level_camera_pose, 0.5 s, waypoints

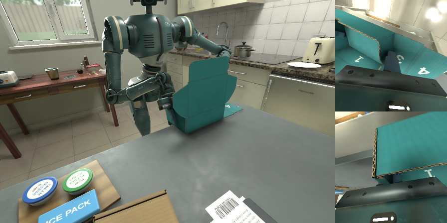R 26 374 597, 27 85 -45, 86 0 51, 9. L 223 353 763, -25 89 -37, 78 41 47, 0. Base. Camera 1203, -2 47 88, 100 4 0
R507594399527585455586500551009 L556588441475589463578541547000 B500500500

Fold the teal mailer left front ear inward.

R507597399528585455585500552007 L537589438466591477578541548000
